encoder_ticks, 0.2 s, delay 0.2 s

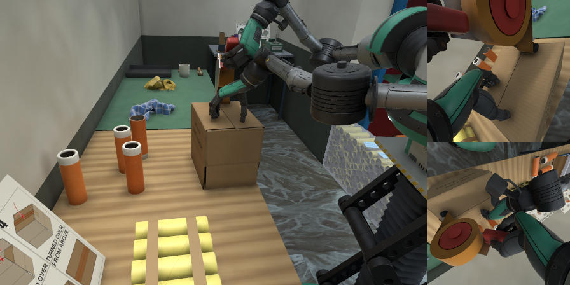R joints 50 62 -22 116 76 -91 -94, 493 -301 409, 79 -27 -56, -19 74 -64, 16, tips 19 32 124, 20 62 125, 4 62 125, -12 58 122, -27 59 109. L joints 83 -17 -89 61 48 -70 64, 476 -257 240, 0 0 -100, -94 34 0, 74, tips 14 -3 125, 21 -92 125, 4 -92 125, -13 -94 122, -28 -95 107. Torso joints 363. Base. Camera 476 616 599, 5 -88 -47, -100 -7 4
2613,2756,1799,3369,2910,1010,973,16,19,32,124,20,62,125,4,62,125,-12,58,122,-27,59,109,2990,1852,1032,2737,2596,1249,2779,74,14,-3,125,21,-92,125,4,-92,125,-13,-94,122,-28,-95,107,363,0,0,2048

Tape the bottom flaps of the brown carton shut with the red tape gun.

2577,2775,1829,3394,2940,1045,955,1,24,71,104,19,42,117,4,51,120,-12,55,121,-27,58,108,3039,1989,1046,2958,2617,1186,2838,87,15,5,125,21,-99,126,4,-99,126,-13,-100,122,-28,-99,105,362,0,0,2048
